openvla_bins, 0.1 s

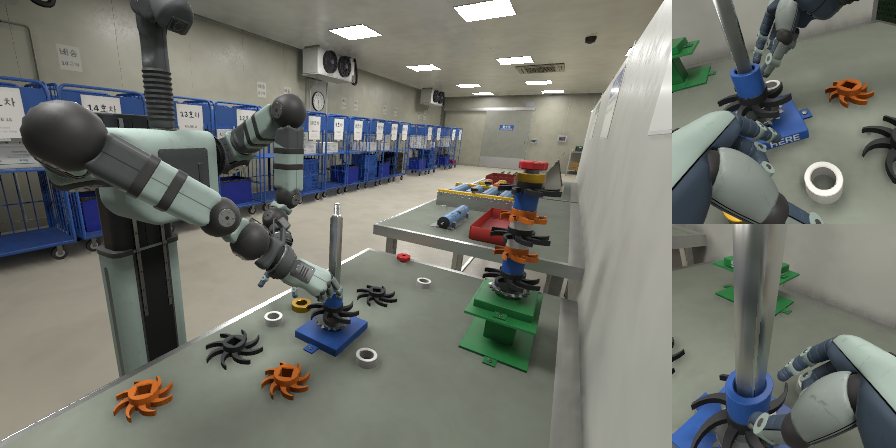R -21 145 687, 25 61 75, 89 17 -43, 23, tips 14 18 105, 13 68 105, 5 37 53, -9 36 47. L -140 156 785, -32 90 -31, -89 -16 43, 61, tips 13 11 103, 12 -89 104, 5 -36 62, -8 -34 55. Base. Camera 437, 4 -96 -27

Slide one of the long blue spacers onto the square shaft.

120 133 112 129 124 127 96 128 124 128 128 131 128 128 128 130 128 127 130 128 128 128 128 128 128 193 128 128 128 128 128 128 128 128 128 128 128 128 128 128 128
